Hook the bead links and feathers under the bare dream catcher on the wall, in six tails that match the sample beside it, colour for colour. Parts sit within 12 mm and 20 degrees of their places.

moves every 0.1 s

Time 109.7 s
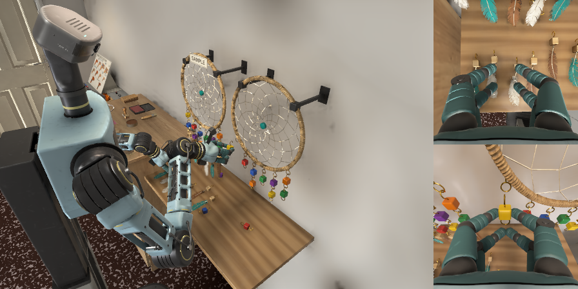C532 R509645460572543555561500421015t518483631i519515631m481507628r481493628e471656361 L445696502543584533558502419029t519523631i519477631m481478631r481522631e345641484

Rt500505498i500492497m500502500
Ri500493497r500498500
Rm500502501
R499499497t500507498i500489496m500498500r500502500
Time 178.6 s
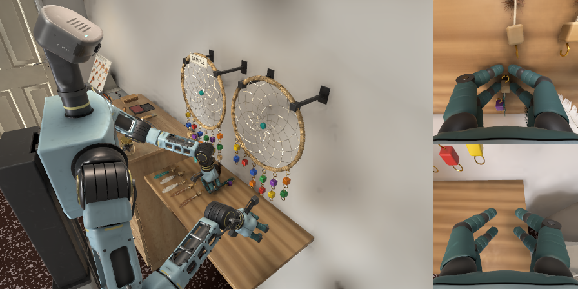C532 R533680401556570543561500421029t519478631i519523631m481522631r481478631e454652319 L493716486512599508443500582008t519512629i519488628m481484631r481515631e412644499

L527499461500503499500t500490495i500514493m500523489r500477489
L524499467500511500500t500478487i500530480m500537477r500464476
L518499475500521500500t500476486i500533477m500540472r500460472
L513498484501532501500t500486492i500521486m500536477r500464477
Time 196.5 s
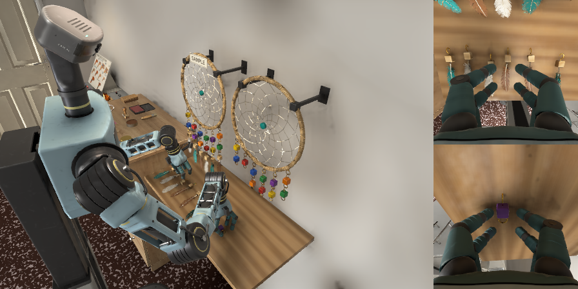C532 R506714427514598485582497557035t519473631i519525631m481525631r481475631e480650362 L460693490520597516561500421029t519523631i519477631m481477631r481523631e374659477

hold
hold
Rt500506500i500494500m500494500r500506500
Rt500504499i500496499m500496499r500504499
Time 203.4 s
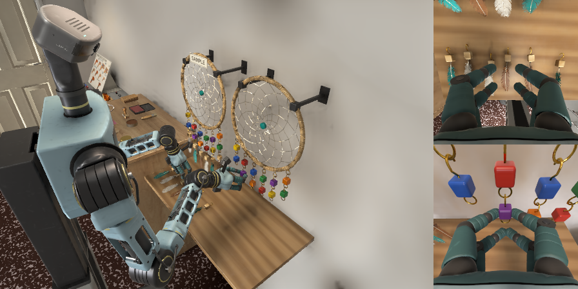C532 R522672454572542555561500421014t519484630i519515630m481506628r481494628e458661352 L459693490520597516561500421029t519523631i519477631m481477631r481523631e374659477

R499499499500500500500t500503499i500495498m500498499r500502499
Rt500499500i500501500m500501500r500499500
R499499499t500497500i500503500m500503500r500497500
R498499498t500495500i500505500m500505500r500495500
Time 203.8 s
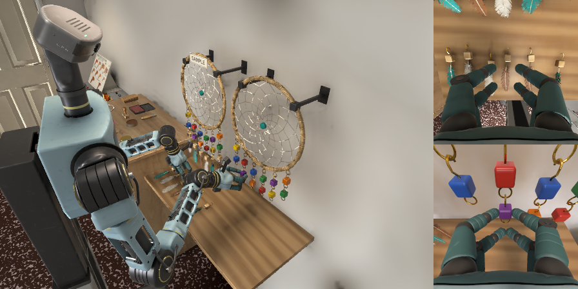C532 R522672454572542555561500421019t519482630i519517630m481508628r481492628e458661352 L459693490520597516561500421029t519523631i519477631m481477631r481523631e374659477

R495499496t500493500i500506500m500511502r500489502
R490499492t500496500m500511502r500488502
R485500485499500501500m500510502r500490502
R483501474498500503500m500507502r500493502
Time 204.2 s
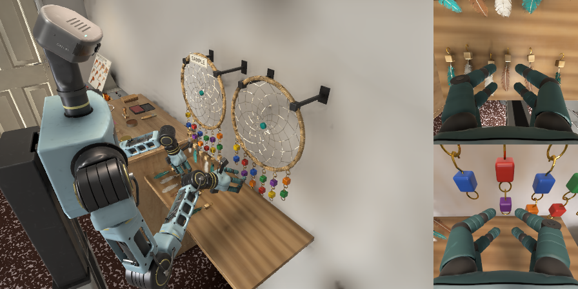C532 R519672451572543555561500421029t519477630i519522631m481519630r481481630e456661350 L459693490520597516561500421029t519523631i519477631m481477631r481523631e374659477

R484504461495500507500e495497466
R489507447492500511500t500501501e501493457
R494510437489500514500e507487451
R498512430487500517500r500499500e510482448
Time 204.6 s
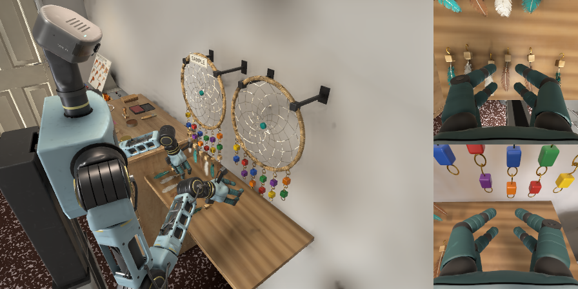C532 R516675435566555551561500421029t519478631i519523631m481522631r481478631e456659337 L459693490521597516561500421029t519523631i519477631m481477631r481523631e374659477

R500512428486500518500e511478448
R501510434487500517500e511476453
R501508443489500515500e510477461
R500506459492500511500e508482473
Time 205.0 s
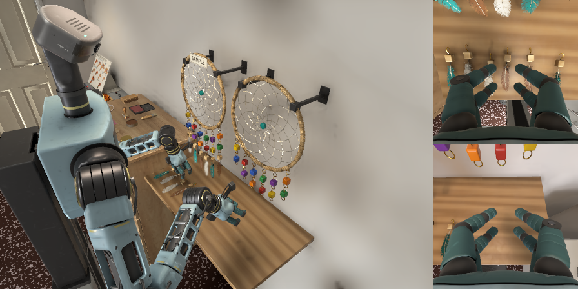C532 R516679413554573542561500421029t519478631i519523631m481522631r481478631e459652321 L460692490520597516561500421029t519523631i519477631m481477631r481523631e374659477

R500504474494500507500
R500501487
hold
hold
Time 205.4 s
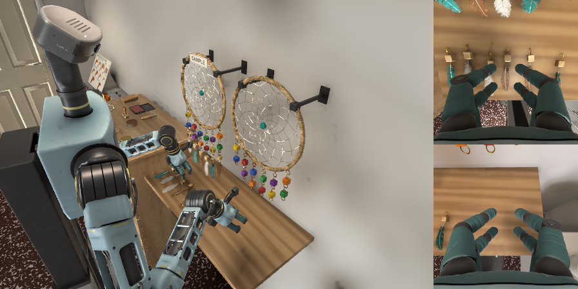C532 R516680409551577539561500421029t519478631i519523631m481522631r481478631e461649317 L460693490520597516561500421029t519523631i519477631m481477631r481523631e374659477

hold
B500499499
B497491491
B492478477
B485464462
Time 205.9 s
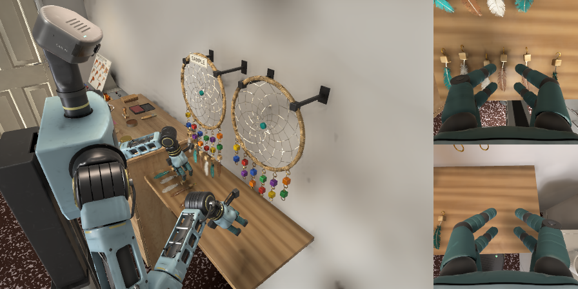C532 R517680406551577538560499420029t519478631i519523631m481522631r481478631e459649311 L461693488521597515560499420029t519523631i519477631m481477631r481523631e377659474

R500500492 B481454452
B480451449
B482455453
B487466464
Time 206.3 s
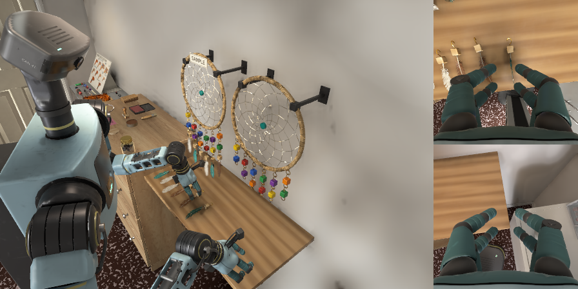C532 R518680363556576531547501412029t519478631i519523631m481522631r481478631e447649283 L475692452523597513547501412029t519523631i519477631m481477631r481523631e389659456

B493481480
hold
hold
hold
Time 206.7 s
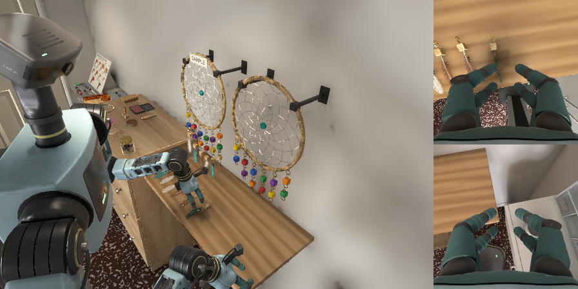C532 R517679355558577528544500410029t519478631i519523631m481522631r481478631e444649277 L477692446523597511544500410029t519523631i519477631m481477631r481523631e391659451

hold
hold
hold
hold
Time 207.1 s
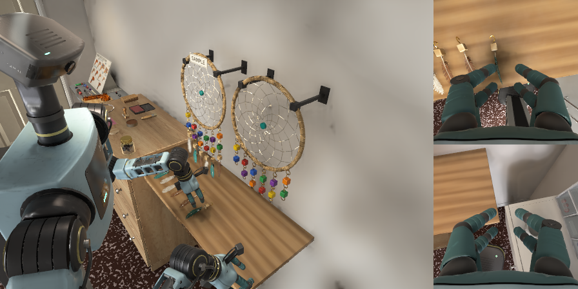C532 R517680356558577529544500410029t519478631i519523631m481522631r481478631e444649277 L477692446523597512544500410029t519523631i519477631m481477631r481523631e391659451

hold
Lt500502500i500499500m500498500r500501500
L501501502498499501500t500503500i500498500r500502500
L504503503496497502500m500498500
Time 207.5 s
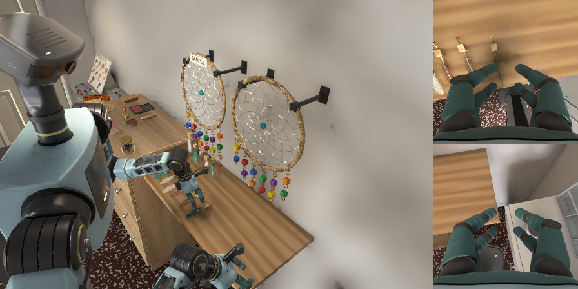C532 R517680356558577528544500410029t519478631i519523631m481522631r481478631e444649277 L477693447523597511544500410031t519524631i519477631m481476631r481523631e392659451

L511510509491494505500t500501500i500498500r500502500
L518517516486490509500
L523522520484488511500
L523523519484488511500
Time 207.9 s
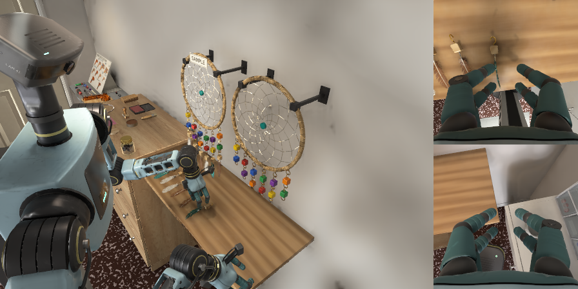C532 R517680356558577528544500410029t519478631i519523631m481522631r481478631e444649277 L482697451514599500553492415034t519525631i519475631m481475631r481525631e400660450

L516518514488492508500
L508512508493495504500
hold
hold
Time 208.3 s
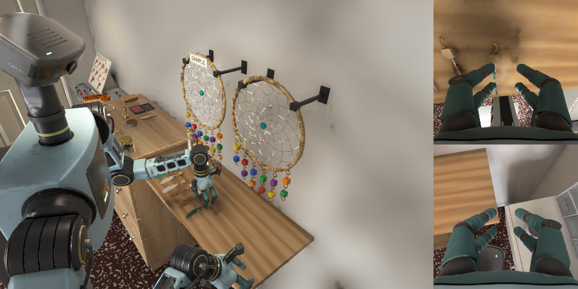C532 R517680356558577528544500410029t519478631i519523631m481522631r481478631e444649277 L486703454507599490560487421034t519525631i519475631m481475631r481525631e407660450

L500500500
hold
hold
hold
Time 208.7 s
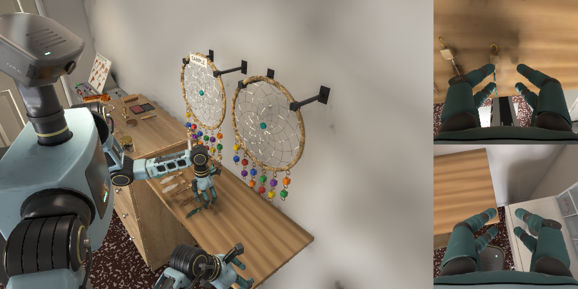C532 R517680356558577528544500410029t519478631i519523631m481522631r481478631e444649277 L487703454508599490560487421034t519525631i519475631m481475631r481525631e407660450

hold
L498507499500498501500
L498516499500497501500
L498522499
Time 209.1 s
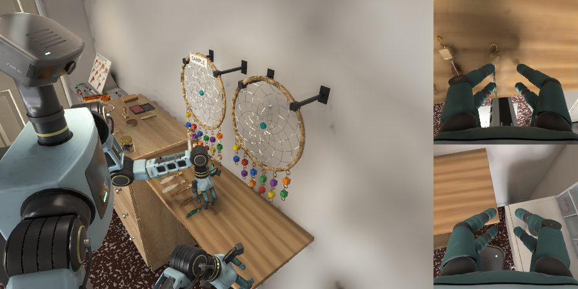C532 R517680356558577528544500410029t519478631i519523631m481522631r481478631e444649277 L487705454507599490561488422034t519525631i519475631m481475631r481525631e407660449

L498522499500498500500
L498517500
L498512501
L496508503
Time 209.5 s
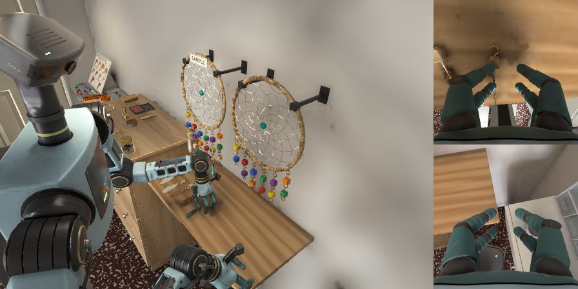C532 R517680356558577528544500410029t519478631i519523631m481522631r481478631e444649277 L486711454507599490562488423034t519525631i519475631m481475631r481525631e407661448

L495505505501500500500
L493506507502500501500
L493507508503500502500
L491507510504500504500i500496502
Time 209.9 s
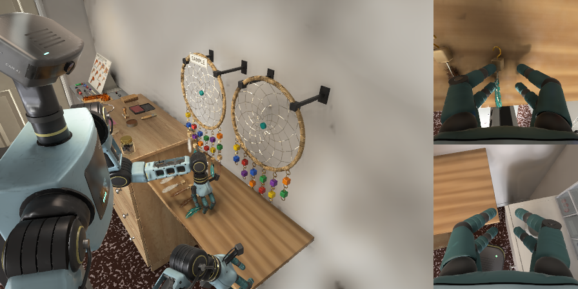C532 R517680356558577528544500410029t519478631i519523631m481522631r481478631e444649277 L485712456506600492562490423032t519525631i519476630m481475631r481525631e405660449

L491507511505500505500
L491506511506500505500i500499501
L491507509505500504500
L493506506504500503500i500501500
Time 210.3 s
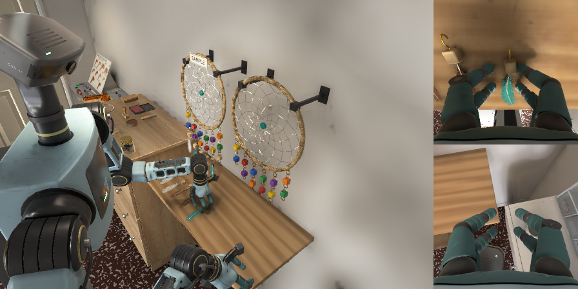C532 R517680356558577528544500410029t519478631i519523631m481522631r481478631e444649277 L482715459502600497563497422035t519525631i519474631m481475631r481525631e405660450

hold
hold
Lt500494500i500507500m500505500r500494500
Lt500497499i500505498m500504499r500496499
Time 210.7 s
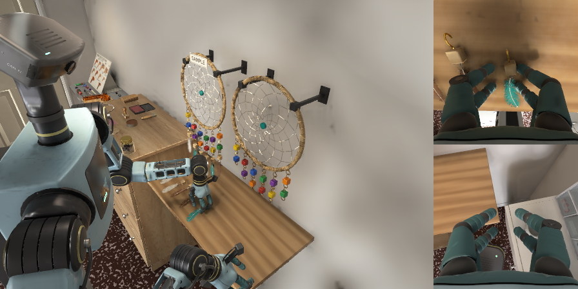C532 R517680356558577528544500410029t519478631i519523631m481522631r481478631e444649277 L481716460499600500563500422034t519525631i519475631m481475631r481525631e405660450

Lt500488496i500519493m500518494r500482494
Lt500496500i500505500m500504500r500495500
Lm500502501
Lt500505502i500494503m500499503r500501503
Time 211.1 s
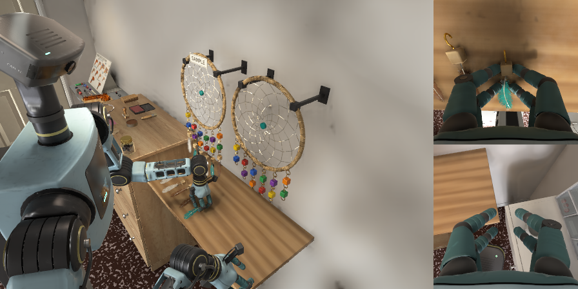C532 R517680356558577528544500410029t519478631i519523631m481522631r481478631e444649277 L481716460499600500563500422017t519518630i519484630m481484629r481515630e405660450

Lt500501501i500499501m500500501r500500501
Lt500488496i500518493m500516494r500483493
Lt500495500i500504500m500502500r500499500
Lt500497499i500505499m500504499r500495499
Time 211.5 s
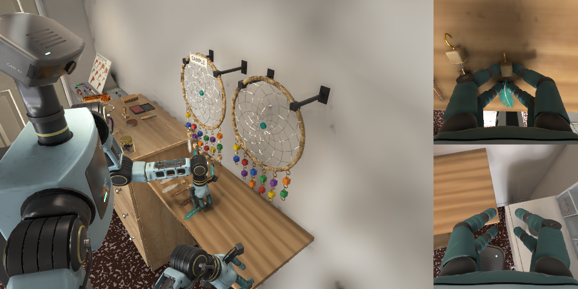C532 R517680356558577528544500410029t519478631i519523631m481522631r481478631e444649277 L481716460499600500563500422014t519516630i519486630m481489629r481510629e405660450

Lt500488495i500519491m500513495r500488495
Lt500479489i500532480m500525485r500473483
Lt500483492i500528484m500520489r500479488
Lt500486494i500523488m500515492r500485492
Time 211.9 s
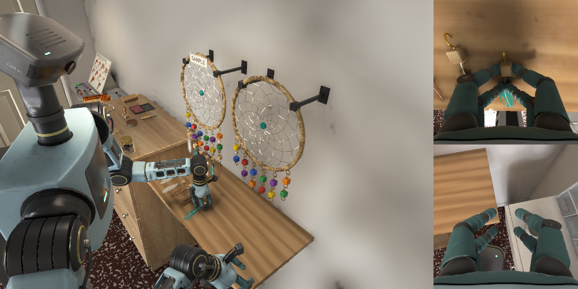C532 R517680356558577528544500410029t519478631i519523631m481522631r481478631e444649277 L481716460499600500563500422012t519515630i519487630m481492628r481506628e405660450

Lt500488495i500521489m500514493r500487493
Li500520490m500512494r500488494
Lt500489495r500489494
Lm500511495r500490495
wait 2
L502487499502501496500t500487495i500522489m500513494r500488494e496499504
L506475497504501492500
L513465493509503484500i500523488
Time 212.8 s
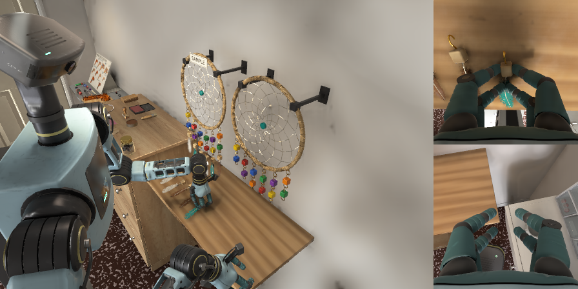C532 R517680356558577528544500410029t519478631i519523631m481522631r481478631e444649277 L482713460503600502562500422012t519515630i519487630m481492628r481506628e404660451

L520463489513504477500
L527464485518505470500
L533465483521506466500
L536465482523507463500e478500495
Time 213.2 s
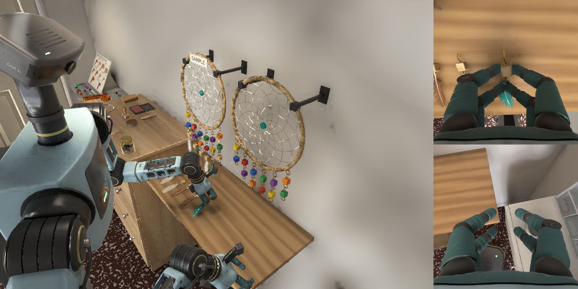C532 R517680356558577528544500410029t519478631i519523631m481522631r481478631e444649277 L489703458526595516559497419012t519515630i519487630m481492628r481506628e398660449

L538465483523507462500i500522488m500511494e481500495
L539465484523507462500e486500493
L540466485523507463500e493502489
L537471488520506468500e500502489
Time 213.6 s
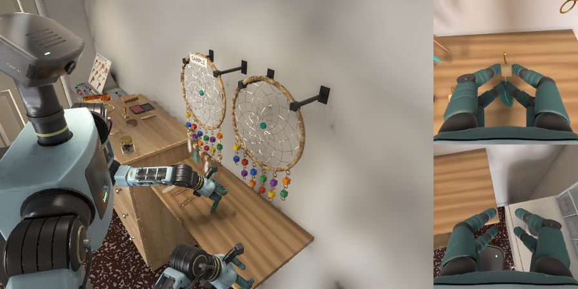C532 R517680356558577528544500410029t519478631i519523631m481522631r481478631e444649277 L503691453562570535551497414012t519515630i519487630m481492628r481506628e393661447

L532477492516505475500e505503491
L523485496511503483500e506502494
L514492500
hold
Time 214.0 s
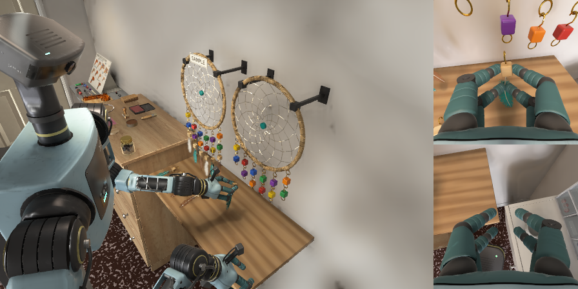C532 R517680356558577528544500410029t519478631i519523631m481522631r481478631e444649277 L514683451580543542547500412012t519515630i519487630m481492628r481506628e395661444

hold
hold
hold
L506499502
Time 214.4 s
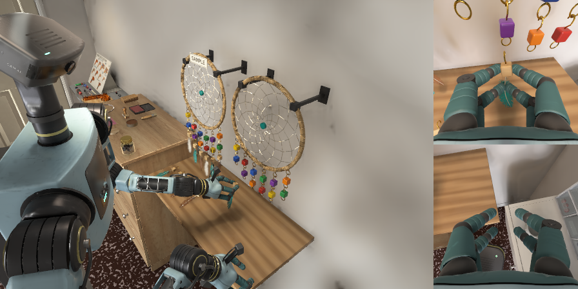C532 R517680356558577528544500410029t519478631i519523631m481522631r481478631e444649277 L514683451580542542547500412012t519515630i519487630m481492628r481506628e395661444

L513498504
L516498506
L515498506
L512499506
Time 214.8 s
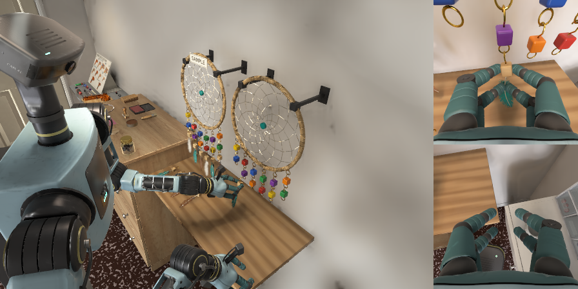C532 R517680356558577528544500410029t519478631i519523631m481522631r481478631e444649277 L520682453580542542547500412012t519515630i519487630m481492628r481506628e400662444

L509499505
L506502504
L503504503i500523487m500511495
L501505502
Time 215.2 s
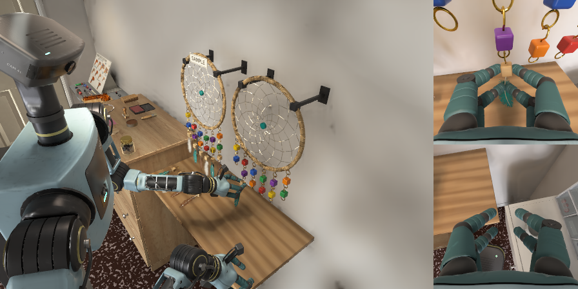C532 R517680356558577528544500410029t519478631i519523631m481522631r481478631e444649277 L522683455580542542547500412012t519515630i519487630m481492628r481506628e402662444

L500507501
L499507500
L499506499
L498504500
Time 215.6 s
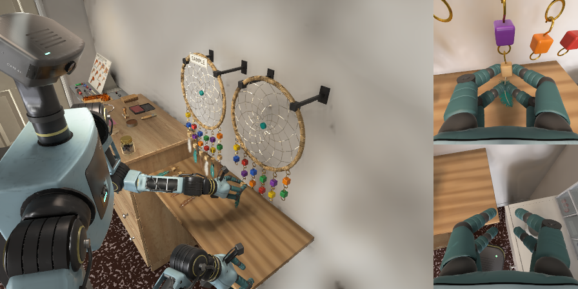C532 R517680356558577528544500410029t519478631i519523631m481522631r481478631e444649277 L522685455580542542547500412012t519516630i519487630m481492628r481506628e402662444

L498503500
hold
hold
L499501500500500500500t500489496i500518491m500509497r500491496
L499499500t500496499i500506498m500503499r500497499
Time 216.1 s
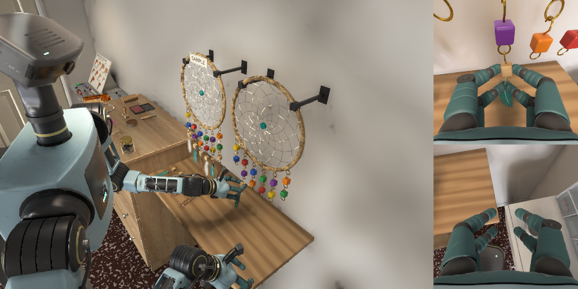C532 R517680356558577528544500410029t519478631i519523631m481522631r481478631e444649277 L522685454581541543547500412012t519516630i519487630m481492628r481506628e402662444

Lt500501500i500499500m500499500r500501500
L499499500t500503500i500497500m500496500r500503500
L497499499t500505500i500495500m500494500r500505500
L494499497t500507500i500493500m500488501r500513501e496499503
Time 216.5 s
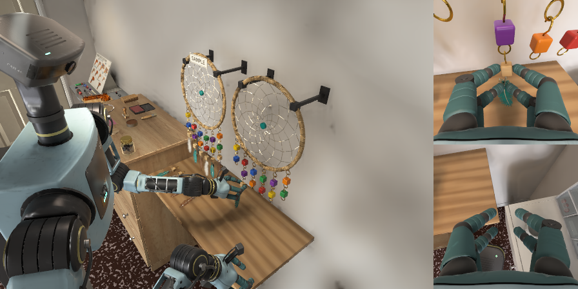C532 R517680356558577528544500410029t519478631i519523631m481522631r481478631e444649277 L522685454581541543547500412019t519519630i519484630m481490628r481509628e402662444

L486500495499500500500t500505501m500489502r500512502
L477501494498499502500t500501501r500510502
L465505500493498509500i500498501m500495502r500506502
L457508509487496516500t500499500e476495513
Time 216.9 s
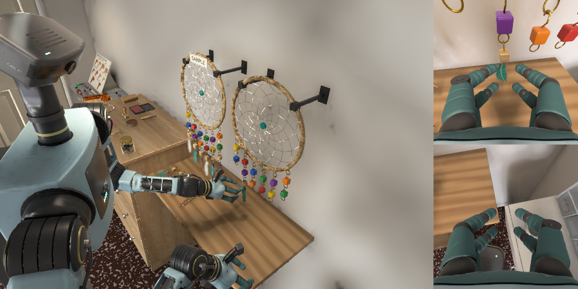C532 R517680356558577528544500410029t519478631i519523631m481522631r481478631e444649277 L516685453579545542547499412028t519523631i519478631m481479630r481520630e397661444

L450513521481494524500e480493522
L447517529476493531500e487492526
L445520535474492535500r500501500e496492526
L445520537472491538500e505493523
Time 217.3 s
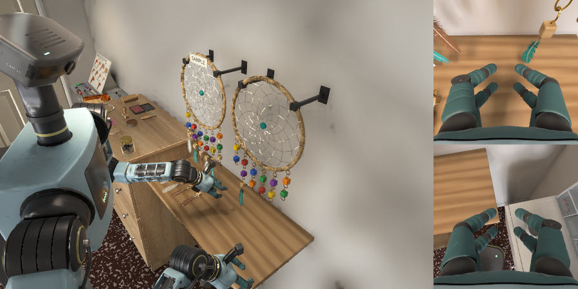C532 R517680356558577528544500410029t519478631i519523631m481522631r481478631e444649277 L499691461558574533555493417028t519522631i519478631m481478631r481522631e391659451

L446520538473490539500e513494521
L448520538474489539500e519494519
L455519534478490535500e522495517
L463518529481491529500e521495515
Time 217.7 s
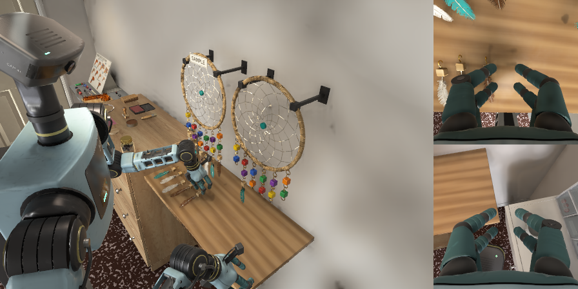C532 R517680356558577528544500410029t519478631i519523631m481522631r481478631e444649277 L481699472519597511567495426028t519522631i519478631m481478631r481522631e395657458

L474514520487494520500
L484510512493496512500
L492505505497498506500
L497502501
